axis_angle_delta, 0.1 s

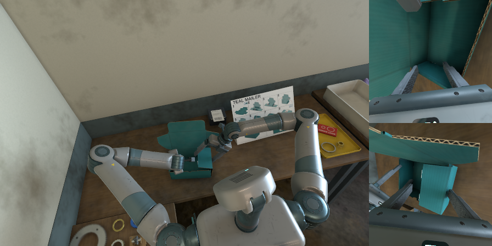R 534 23 111, 11 57 -81, -15 -80 -58, 111. L 578 202 72, 61 7 -79, -79 -8 -61, 77. Base. Camera -151 153 1101, 71 -5 -71, -17 -98 -11

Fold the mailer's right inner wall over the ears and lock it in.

right position: -0.1 -1.0 -1.2; rotation: -0.97 0.23 0.00 3.4; gripper: 8.4
left position: -0.1 -0.1 -0.6; rotation: -0.34 0.93 -0.09 1.6; gripper: 7.5
base: 0.0 0.0 0.0
